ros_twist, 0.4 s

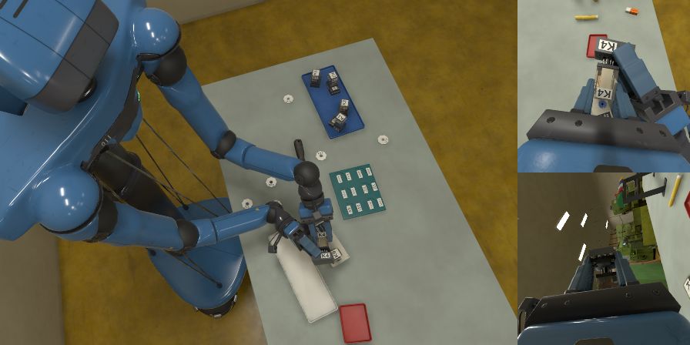R 576 -65 1022, 81 -51 28, 28 -8 -96, 39. L 575 -4 1020, 39 -54 -74, -91 -33 -23, 34. Base. Camera 597 -359 2294, -20 37 -91, 95 30 -9

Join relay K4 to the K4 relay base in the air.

right_twist: {linear: {x: 0.000, y: 0.000, z: 0.000}, angular: {x: 0.00, y: 0.00, z: 0.00}}
right_gripper: {position: 0.000}
left_twist: {linear: {x: -0.002, y: 0.003, z: 0.008}, angular: {x: 0.00, y: 0.00, z: 0.00}}
left_gripper: {position: 0.000}
cmd_vel: {linear: {x: 0.000, y: 0.000}, angular: {z: 0.000}}
